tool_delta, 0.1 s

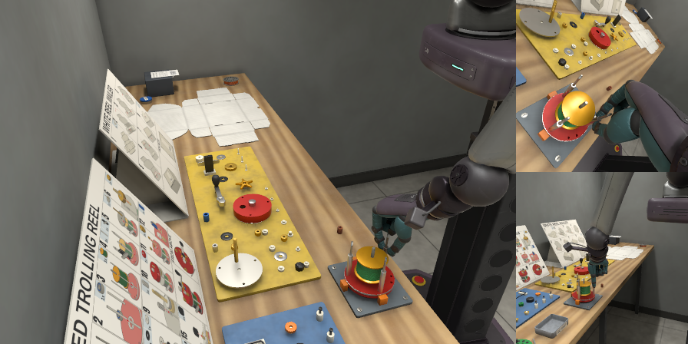R 232 536 585, -1 100 2, -61 -2 80, 0, tips 15 36 124, 16 57 126, 6 44 67, -9 41 60, -21 40 54. Base. Camera 614, -1 53 85, 100 3 0

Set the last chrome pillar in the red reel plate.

R500500500500500500505t500496500i499504500m500500500r500500500l500500500 B500500500
